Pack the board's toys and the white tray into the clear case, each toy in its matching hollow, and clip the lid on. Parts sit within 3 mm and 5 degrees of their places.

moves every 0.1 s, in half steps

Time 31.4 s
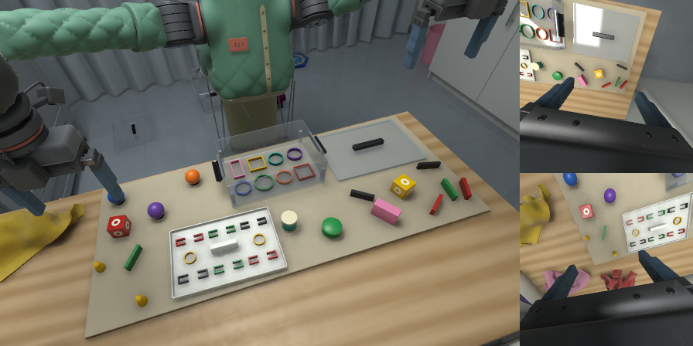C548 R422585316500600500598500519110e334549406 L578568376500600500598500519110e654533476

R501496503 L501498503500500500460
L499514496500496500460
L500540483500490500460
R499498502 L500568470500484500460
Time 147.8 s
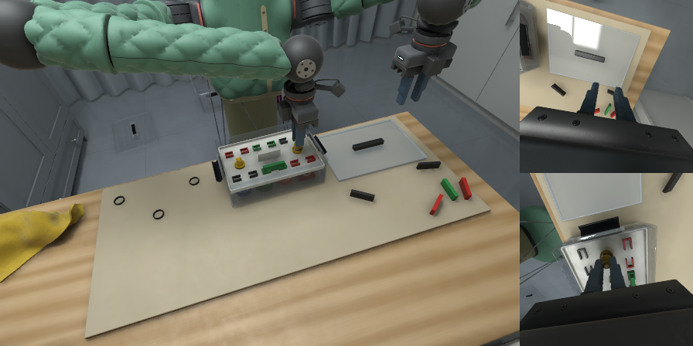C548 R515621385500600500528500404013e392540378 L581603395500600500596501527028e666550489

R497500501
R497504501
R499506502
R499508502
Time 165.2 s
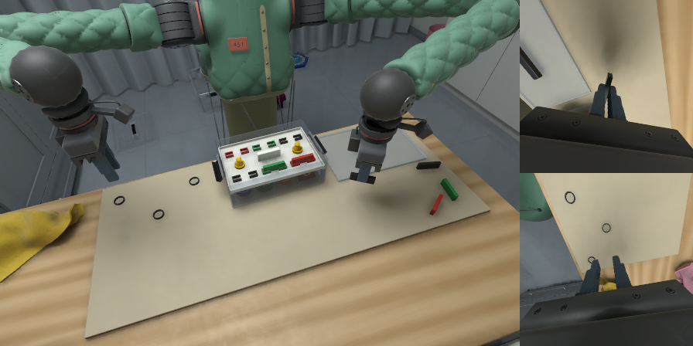C548 R416603348500600500528500404024e315557424 L549623358500600500467500406007e643558442

L443436560500468500500e485462495
L433458570500466500500e482472490
L427476576502464501500e478476484
L423488579502464501500e474478478
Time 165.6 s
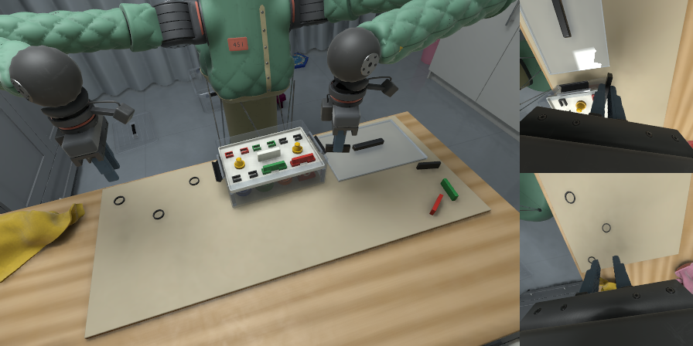C548 R416603348500600500528500404024e315557424 L534614372500600500492500400007e640550441

L423492579499464502500e470478477
L423494581499464502500e465478473
L428500577502466501500e464480470
L441512560502474501500e466488469
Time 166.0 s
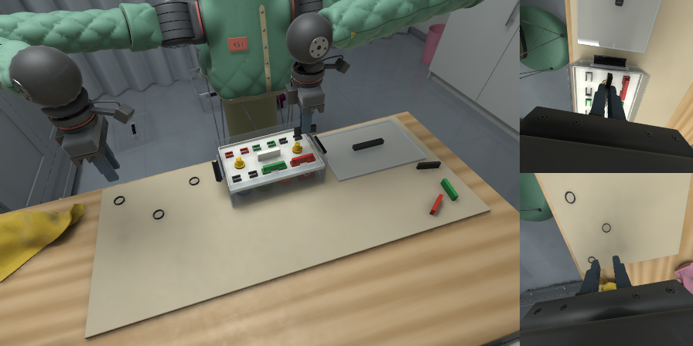C548 R416602348500600500528500404024e315557423 L518613389500600499519499402007e633543437

L457526544501482503500
L478530526501490503500
L493528513
L501520504
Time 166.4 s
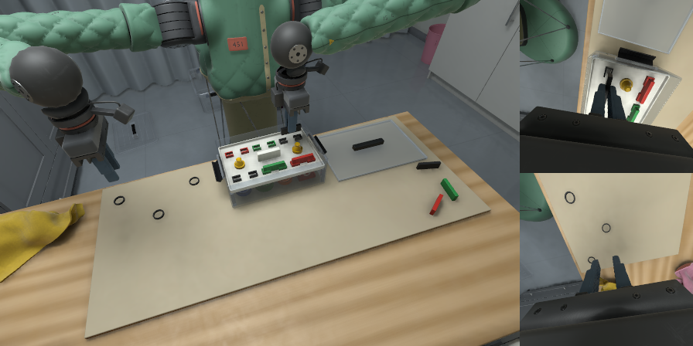C548 R416603348500600500528500404024e315557423 L511619395500600500528500404007e630544433

L501512503
L499508502
L499504502
L501502503
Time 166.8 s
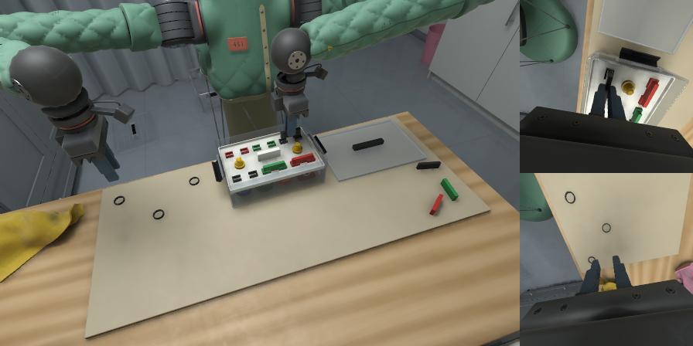C548 R416603348500600500528500404024e315557423 L511622395500600500528500404007e630546432

hold
hold
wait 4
L501500503
L501502503
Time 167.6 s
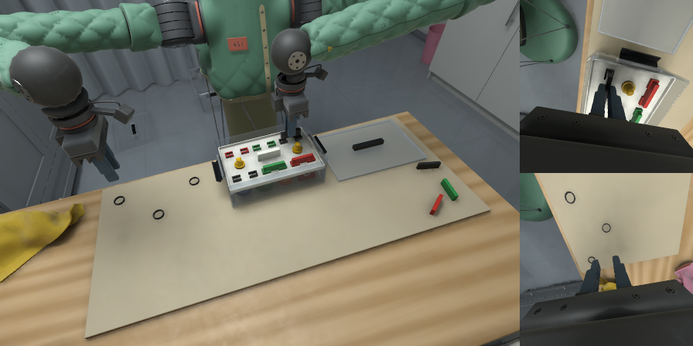C548 R416603348500600500528500404024e315557423 L511622395500600500528500404007e630546432

L502504501
L502506501
L501508503
L501510503
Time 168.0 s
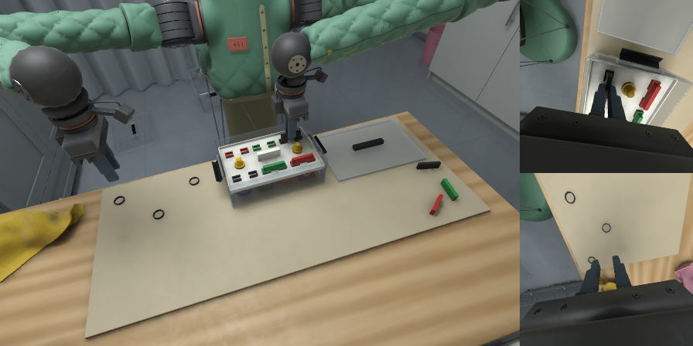C548 R416603348500600500528500404024e315557423 L511624395500600500528500404007e630547432

L501508503
L501504503
Le493498495
hold
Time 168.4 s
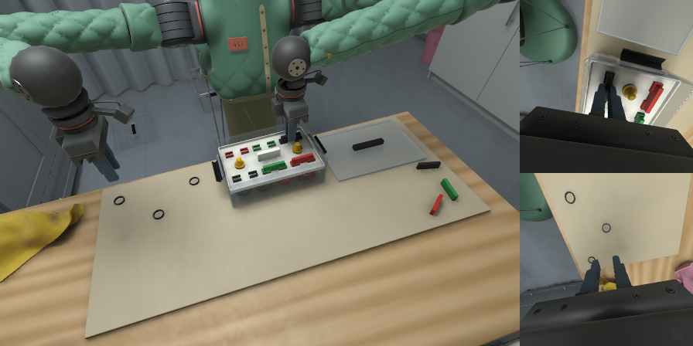C548 R416603348500600500528500404024e315557423 L511626395500600500528500404007e630547432

hold
L501498503498500499511
hold
hold
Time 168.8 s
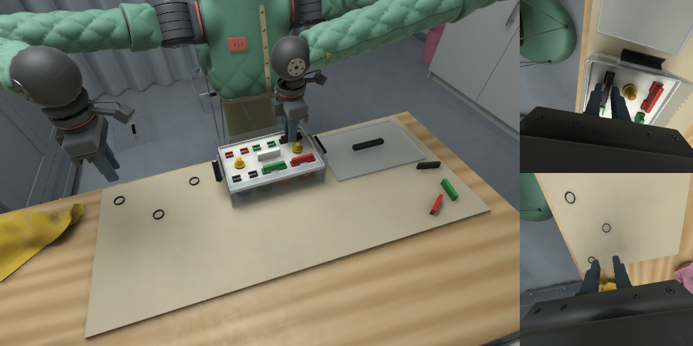C548 R416603348500600500528500404024e315557423 L511626395500600500528500404018e629546432

hold
L502490501500498500504
L507468498500494500500
L519450494500486500500
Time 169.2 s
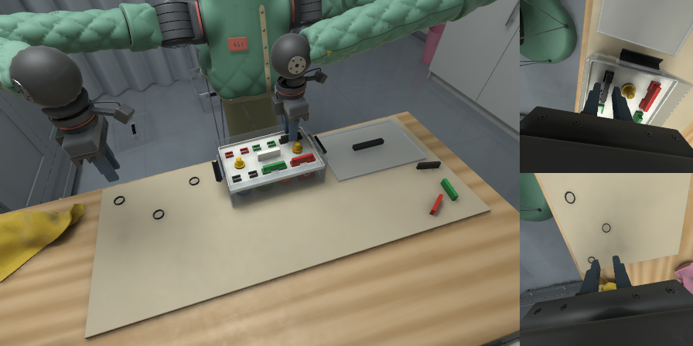C548 R416603348500600500528500404024e315557423 L512623395500600500529500404022e630545433

L546452484500476500500
L571468474500468500500
L583490468500464500500e544510543
L589504466500464500500e542514542
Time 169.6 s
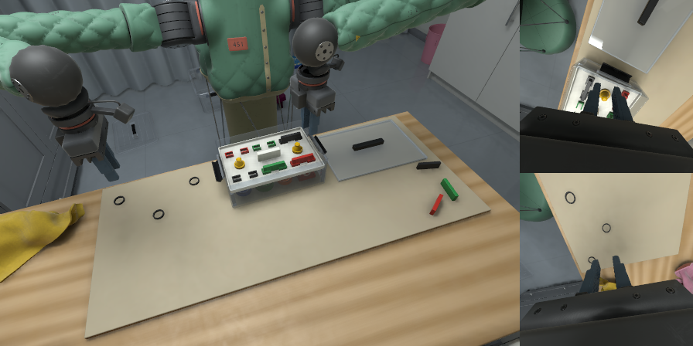C548 R416602348500600500528500404024e315557423 L525616389500600500550500413022e638544442

L586508467500464500500e539520539
L586510467500464500500e536522536
L587510465500464500500e534520535
L589508466500464500500e530520534
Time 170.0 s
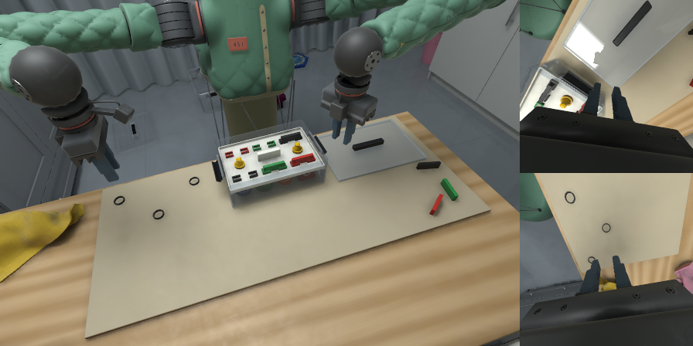C548 R416602348500600500528500404024e315557424 L544619381500600500572500430022e647548452

L590508466498464499500e527522531
L589508466498464499500e524520528
L589510466500464500500e519518524
L587510465500464500500e516516521
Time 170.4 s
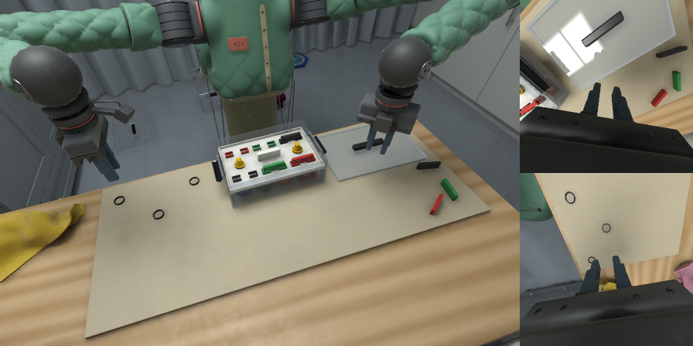C548 R416603348500600500528500404024e315557424 L563621373499600500588501453022e654551460

L587510465498464499500
L589508464498464499500
L588508467500464500500
L586510467501464498500e506510506
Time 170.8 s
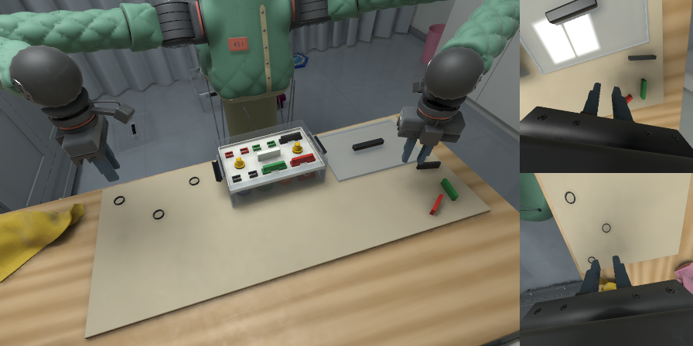C548 R416603348500600500528500404024e315557424 L580624366499600500597501475022e658555466

L589510466501464498500e505510504
L582508465498466499500e504512501
L569508473498472499500e501512496
L551506482500480500500e498508493
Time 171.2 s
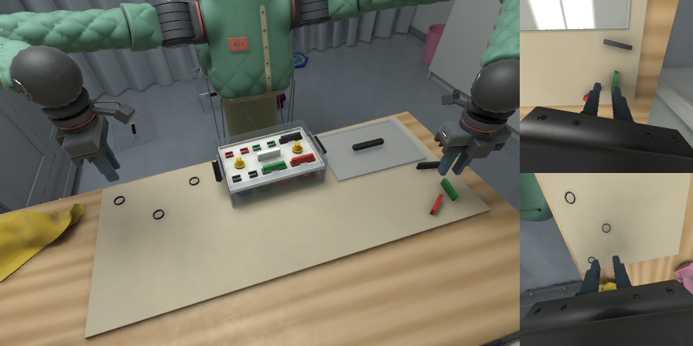C548 R417603348500600500528500404024e315557424 L600627357500600500600500503022e660557469

L529508491500488500500
L510510497498494499500
L500508500
L499506502
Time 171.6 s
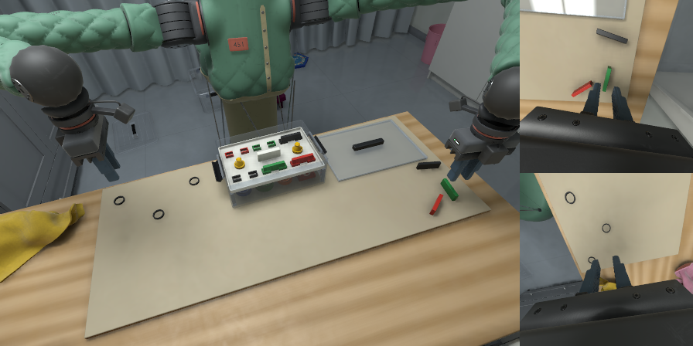C548 R417603348500600500528500404024e315557424 L604629356500600500600501509022e660558469

hold
hold
L499500502
L501520503
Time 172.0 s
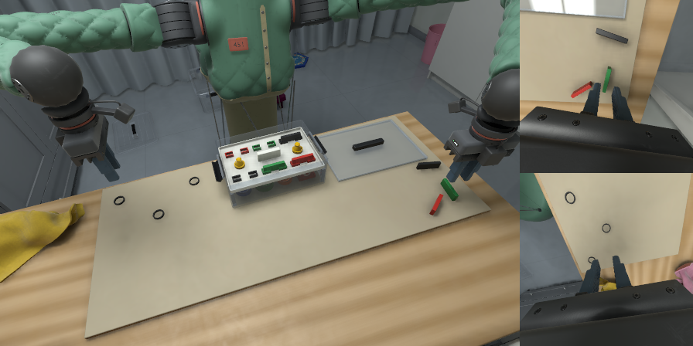C548 R417602348500600500528500404024e315557424 L604630356500600499600500509022e660558469

L501542504
L501542503
L502530501
L499518502
